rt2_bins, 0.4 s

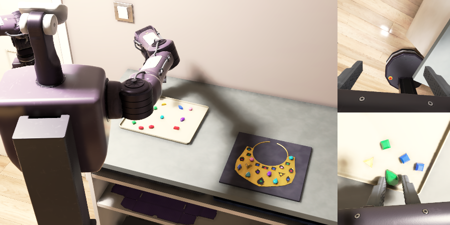R 635 -244 32, 0 0 -100, 1 100 0, 28. L 477 195 200, 0 0 -100, 0 -100 0, 110. Base. Camera -1090 -348 1320, 78 2 -63, 0 -100 -3

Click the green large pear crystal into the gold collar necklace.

0 126 127 119 128 128 130 189 128 128 128 128 128 128 0 128 128 128
